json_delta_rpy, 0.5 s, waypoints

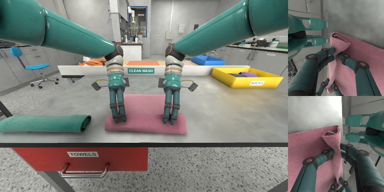R 448 -79 835, -62 15 -77, -77 6 64, 7, tips 0 -11 144, 12 13 147, -12 13 147. L 454 77 834, -62 -16 -77, 77 6 -64, 3, tips 0 10 144, 12 -9 147, -12 -10 146. Base. Head 0 30. Camera 199 0 1064, 87 0 -50, 0 -100 0

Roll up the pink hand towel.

{"right": {"position": {"x": 16.0, "y": -1.0, "z": -1.2}, "rotation": {"roll": -1.5, "pitch": -16.2, "yaw": 1.9}, "grip": 0.32, "thumb": {"thumb_x": 0.0, "thumb_y": -18.0, "thumb_z": 1.6}, "index": {"index_x": 0.0, "index_y": 15.2, "index_z": 0.0}, "middle": {"middle_x": 0.0, "middle_y": 14.8, "middle_z": 0.0}}, "left": {"position": {"x": 13.6, "y": 0.9, "z": -0.7}, "rotation": {"roll": 0.9, "pitch": -16.2, "yaw": -1.3}, "grip": 0.32, "thumb": {"thumb_x": 0.0, "thumb_y": 18.5, "thumb_z": 1.7}, "index": {"index_x": 0.0, "index_y": -19.5, "index_z": -1.0}, "middle": {"middle_x": 0.0, "middle_y": -17.5, "middle_z": 0.1}}, "base": {"forward": 0.1, "left": 0.2, "turn_left": 0.0}}
